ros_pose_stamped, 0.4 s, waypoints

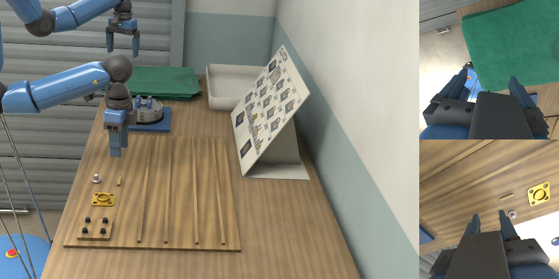R 370 -277 85, 1 1 -100, -56 -83 -1, 44. L 553 352 137, 0 0 -100, 72 -70 0, 94. Base. Camera 43 -1519 777, 38 80 -46, 91 -40 7
right_pose: {position: {x: 0.3699, y: -0.2773, z: 0.0851}, orientation: {x: -0.956, y: 0.294, z: -0.002, w: 0.004}}
right_gripper: {position: 0.0439}
left_pose: {position: {x: 0.5533, y: 0.3521, z: 0.1369}, orientation: {x: -0.921, y: -0.390, z: 0.001, w: 0.001}}
left_gripper: {position: 0.0940}
base: {forward: 0.0000, left: 0.0000, turn_left: 0.000}

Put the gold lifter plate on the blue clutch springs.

right_pose: {position: {x: 0.2979, y: -0.3979, z: 0.0583}, orientation: {x: -0.983, y: 0.183, z: -0.002, w: 0.001}}
left_pose: {position: {x: 0.5533, y: 0.3520, z: 0.1369}, orientation: {x: -0.921, y: -0.390, z: 0.001, w: 0.002}}
base: {forward: 0.0000, left: -0.0001, turn_left: 0.000}
